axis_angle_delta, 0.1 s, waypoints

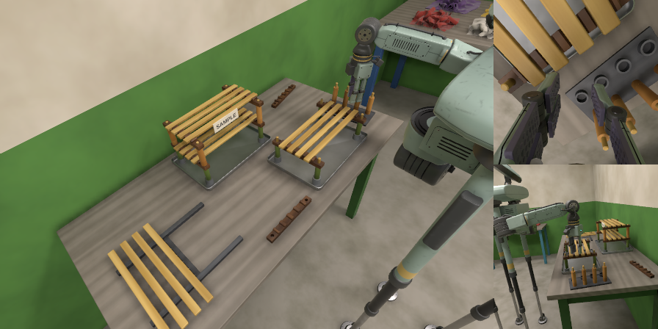R 612 -259 919, 0 1 -100, 88 -47 -1, 35. Base. Camera 99 607 1552, 58 -36 -73, -61 -78 -10

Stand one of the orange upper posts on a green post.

position: 3.1 -8.7 -0.7; rotation: -0.05 0.00 -1.00 16.8
base: 0.0 0.0 0.0
